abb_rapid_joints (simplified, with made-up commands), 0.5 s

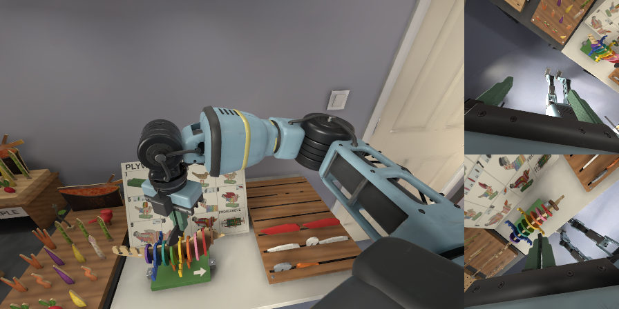R joints 111 24 -86 102 -85 95 -53, 442 -70 239, 0 -1 -100, -76 -66 1, 5. L joints 7 132 38 111 137 -94 41, 344 304 460, 0 0 -100, 0 -100 0, 110. Torso joints 478. Base. Head -28 32. Camera 142 -43 601, 74 -40 -53, -48 -88 0
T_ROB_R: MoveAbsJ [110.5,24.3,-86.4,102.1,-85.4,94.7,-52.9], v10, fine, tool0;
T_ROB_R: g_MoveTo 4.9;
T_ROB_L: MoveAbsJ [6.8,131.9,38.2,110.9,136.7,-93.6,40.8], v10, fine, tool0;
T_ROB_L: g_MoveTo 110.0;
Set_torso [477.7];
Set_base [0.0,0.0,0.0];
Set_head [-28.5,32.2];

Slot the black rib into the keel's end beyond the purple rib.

T_ROB_R: MoveAbsJ [110.3,2.7,-86.7,71.2,-88.0,94.4,-82.6], v300, fine, tool0;
T_ROB_R: g_MoveTo 0.0;
Set_base [-0.1,-0.2,0.0];
